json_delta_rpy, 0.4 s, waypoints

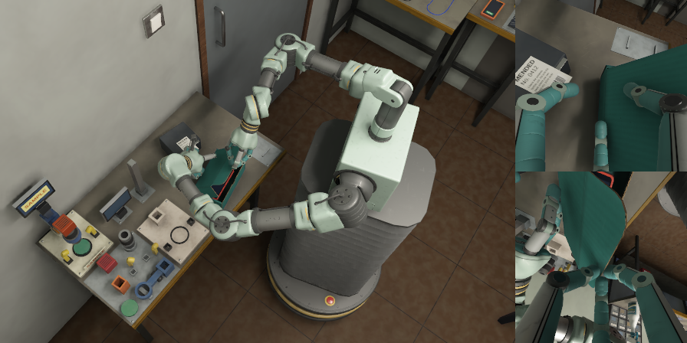R 437 87 208, 13 47 -87, -96 29 2, 7, tips 0 -11 147, 9 7 147, -10 6 146. L 573 57 105, -13 -66 -74, -80 -37 47, 68, tips 0 42 147, 36 -21 147, -36 -21 147. Base. Camera 134 849 1647, 13 -46 -88, -93 -36 5

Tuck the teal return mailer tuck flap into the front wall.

{"right": {"position": {"x": -13.4, "y": 0.6, "z": -26.9}, "rotation": {"roll": 1.5, "pitch": -11.7, "yaw": 1.7}, "grip": 0.04, "thumb": {"thumb_x": 0.0, "thumb_y": -0.5, "thumb_z": -0.6}, "index": {"index_x": 0.0, "index_y": -2.0, "index_z": 0.0}, "middle": {"middle_x": -0.4, "middle_y": -1.5, "middle_z": 0.0}}, "left": {"position": {"x": 0.4, "y": 0.4, "z": -0.2}, "grip": 0.47, "thumb": {"thumb_x": 0.0, "thumb_y": 0.3, "thumb_z": 0.0}, "index": {"index_x": 0.4, "index_y": -0.4, "index_z": 0.2}, "middle": {"middle_x": -0.3, "middle_y": 0.6, "middle_z": 0.0}}, "base": {"forward": 0.4, "left": 0.1, "turn_left": 0.0}}
